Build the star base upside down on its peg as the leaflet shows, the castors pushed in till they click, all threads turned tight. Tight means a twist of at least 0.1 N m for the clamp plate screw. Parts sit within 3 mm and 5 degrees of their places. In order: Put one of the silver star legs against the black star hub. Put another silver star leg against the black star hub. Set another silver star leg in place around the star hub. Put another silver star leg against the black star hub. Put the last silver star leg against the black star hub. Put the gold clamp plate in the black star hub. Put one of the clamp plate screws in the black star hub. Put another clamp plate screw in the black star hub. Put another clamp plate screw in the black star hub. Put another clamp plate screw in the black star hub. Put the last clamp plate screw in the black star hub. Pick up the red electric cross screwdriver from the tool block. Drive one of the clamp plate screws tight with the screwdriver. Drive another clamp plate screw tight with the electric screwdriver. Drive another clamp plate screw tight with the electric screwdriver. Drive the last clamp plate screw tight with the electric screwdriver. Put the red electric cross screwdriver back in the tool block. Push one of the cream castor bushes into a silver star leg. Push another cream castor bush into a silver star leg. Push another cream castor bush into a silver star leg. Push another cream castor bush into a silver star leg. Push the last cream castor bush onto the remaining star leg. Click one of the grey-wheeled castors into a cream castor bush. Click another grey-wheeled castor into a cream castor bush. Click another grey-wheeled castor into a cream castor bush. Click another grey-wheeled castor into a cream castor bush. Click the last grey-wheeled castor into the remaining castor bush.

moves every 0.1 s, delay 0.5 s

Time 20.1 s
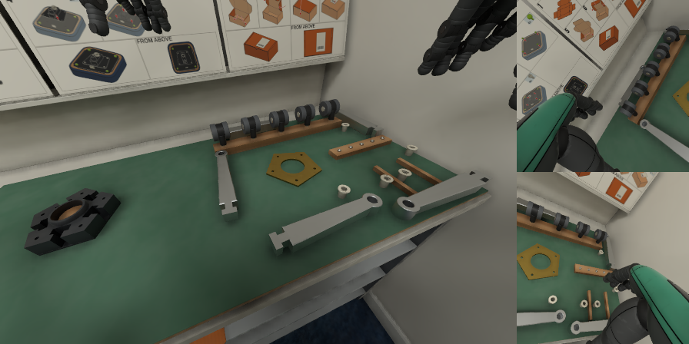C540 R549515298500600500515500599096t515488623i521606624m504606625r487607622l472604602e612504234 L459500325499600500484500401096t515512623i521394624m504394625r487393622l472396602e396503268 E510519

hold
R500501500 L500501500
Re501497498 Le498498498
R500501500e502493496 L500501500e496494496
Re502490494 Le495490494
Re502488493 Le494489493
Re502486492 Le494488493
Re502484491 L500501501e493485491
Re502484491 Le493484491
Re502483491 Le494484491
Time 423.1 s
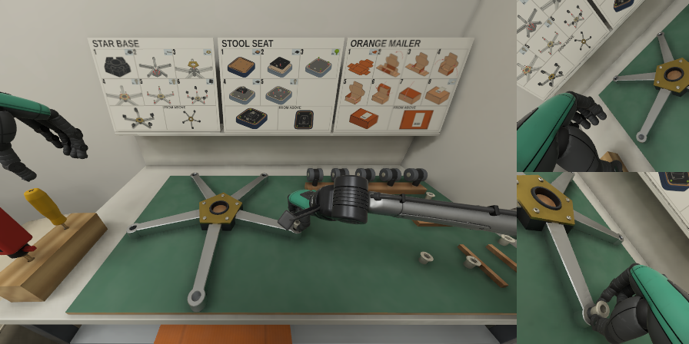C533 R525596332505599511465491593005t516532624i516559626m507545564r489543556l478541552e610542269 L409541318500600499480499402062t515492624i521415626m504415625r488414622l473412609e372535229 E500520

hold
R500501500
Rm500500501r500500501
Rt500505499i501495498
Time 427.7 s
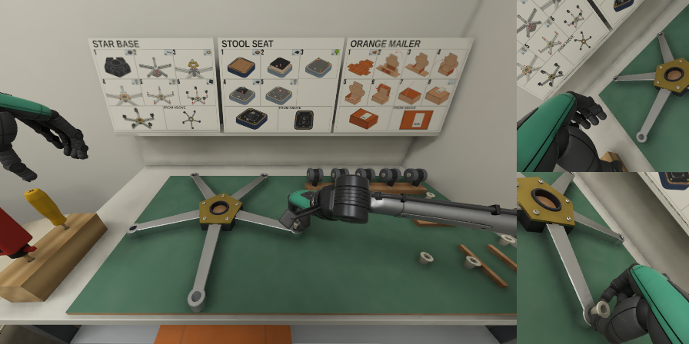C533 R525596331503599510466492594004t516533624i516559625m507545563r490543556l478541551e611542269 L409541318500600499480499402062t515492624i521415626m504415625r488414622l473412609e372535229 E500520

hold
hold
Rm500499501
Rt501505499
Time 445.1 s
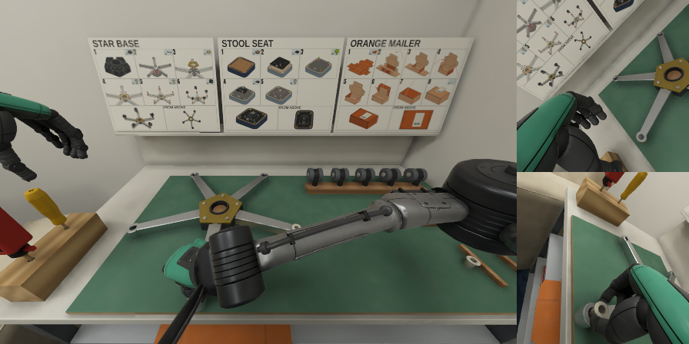C533 R468596290498600507413495549005t516532624i516558625m506545563r490543556l478542551e574541292 L409541318500600499480499402062t515492624i521415626m504415625r488414622l473412609e372535229 E500520

R500501500497500503500
R500502500497500503500
R500502500498500502500
R501502500
R500503500
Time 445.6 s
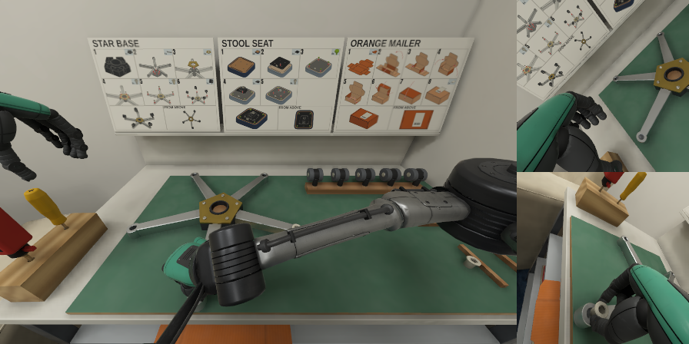C533 R468595290498600506413495549005t516532624i516558625m506545563r490543556l478542551e574541292 L409541318500600499480499402062t515492624i521415626m504415625r488414622l473412609e372535229 E500520

R500503500
hold
hold
R500498500
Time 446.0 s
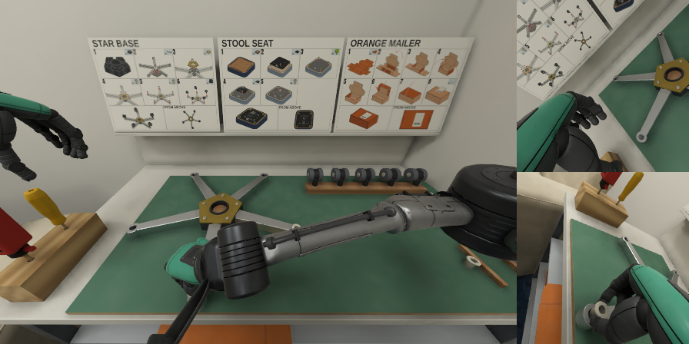C533 R467596290494600503414493550005t516532624i516557625m506545563r490543556l478542551e576543292 L409541318500600499480499402062t515492624i521415626m504415625r488414622l473412609e372535229 E500520

R500495500
Rt500512497
R500498500
hold
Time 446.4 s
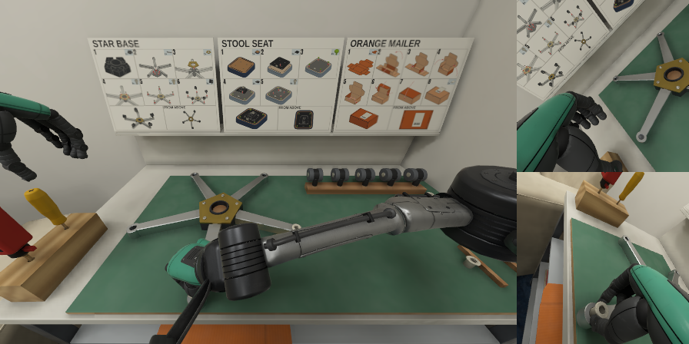C533 R467597290494600503414493550005t516532624i516557625m506545563r490543556l478542551e576544292 L409541318500600499480499402062t515492624i521415626m504415625r488414622l473412609e372535229 E500520

hold
R500502500
R500505500
hold
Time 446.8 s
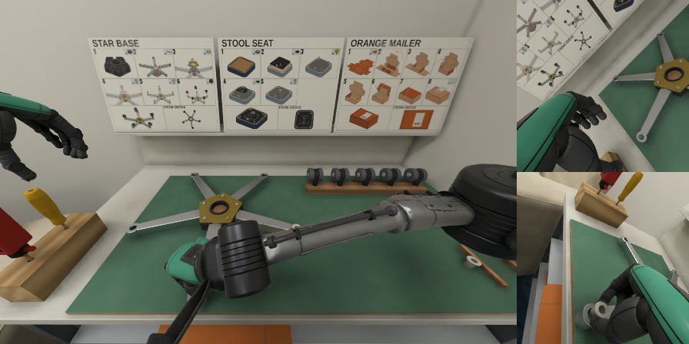C533 R467596290494600503414494550005t516532624i516558625m506545563r490543556l478542551e576543292 L409541318500600499480499402062t515492624i521415626m504415625r488414622l473412609e372535229 E500520

R500502500
hold
hold
R500500500
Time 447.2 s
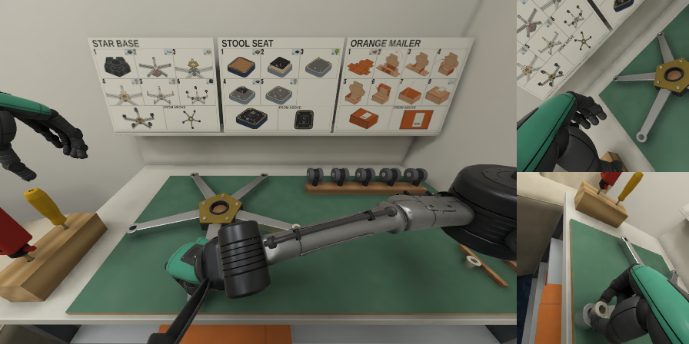C533 R467596290494600503414493550004t515532624i516558625m506545563r490543556l478542551e576543292 L409541318500600499480499402062t515492624i521415626m504415625r488414622l473412609e372535229 E500520

R500499499
R500499498
R501500498
R501501499
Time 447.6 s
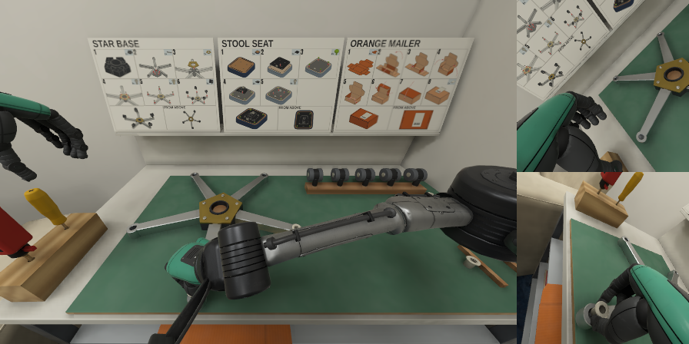C533 R467596290494600503414493550004t515532624i516558625m506545563r490543556l478542551e576544292 L409541318500600499480499402062t515492624i521415626m504415625r488414622l473412609e372535229 E500520

R500502500
R500503500
hold
R500502500
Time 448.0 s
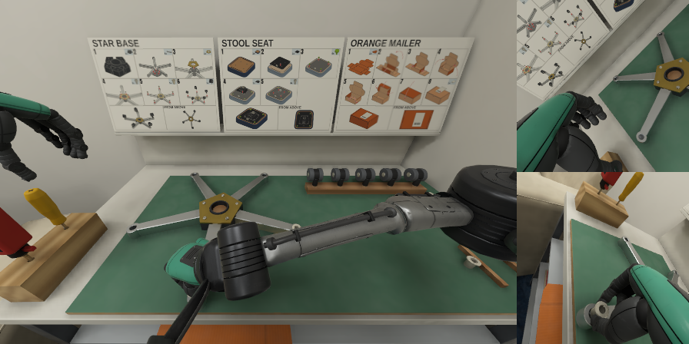C533 R467596290494600503413493550004t515532624i516558625m506545563r490543556l478542551e576543292 L409541318500600499480499402062t515492624i521415626m504415625r488414622l473412609e372535229 E500520

R500502500
hold
hold
Rt501505499i501495499
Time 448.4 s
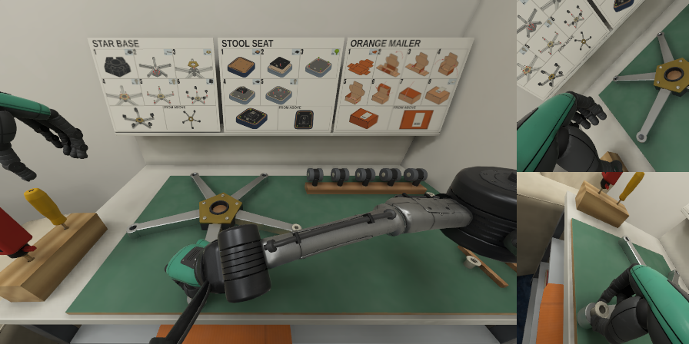C533 R467597290494600503414493550004t515532624i516558625m506545563r490543556l478542551e576544292 L409541318500600499480499402062t515492624i521415626m504415625r488414622l473412609e372535229 E500520

Rt500501500i500499500
Rt500499500i500501500
Rt500498500i500501500
Rt500497500i500502499
Rt500496500i500502499
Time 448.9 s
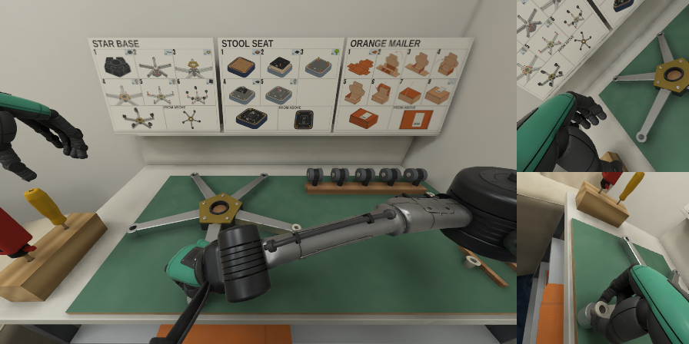C533 R467597290494600503414493550004t515532624i516558625m506545563r490543556l478542551e576544292 L409541318500600499480499402062t515492624i521415626m504415625r488414622l473412609e372535229 E500520

Rt500489500i499511499m500498503r500498504l501498502
Rt500489500m500499503r500499504l500499503
Rt500489501m500499508r500498507l501498506
Rt500497501i500503501l500499503
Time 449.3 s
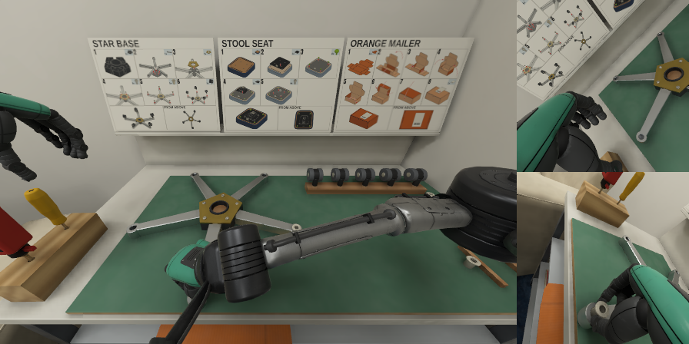C533 R467597290494600503414493550006t515531624i516560626m506545563r490543556l478542551e576544292 L409541318500600499480499402062t515492624i521415626m504415625r488414622l473412609e372535229 E500520

R500496500t500502501m500500506r500500504
R500490500t500504500m500499503r500500502l500500502
R500485500i500499500m500500502r500500502
R500482499m500500502e500486500
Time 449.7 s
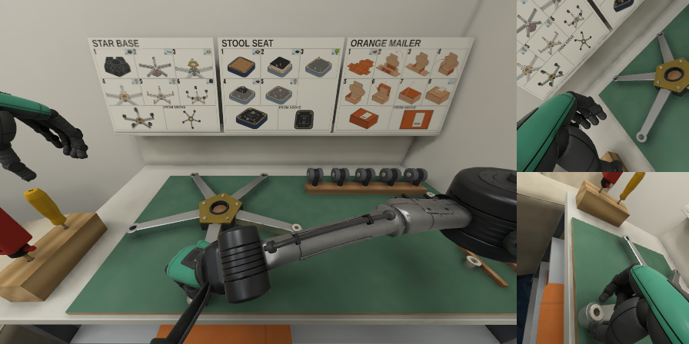C533 R467597289494600503414494550021t515521624i515570625m506544566r490542559l478541553e576544292 L409541318500600499480499402062t515492624i521415626m504415625r488414622l473412609e372535229 E500520

R500485500r500500502l500500502e499487500
R500492500e499495500
Rl501500501
hold
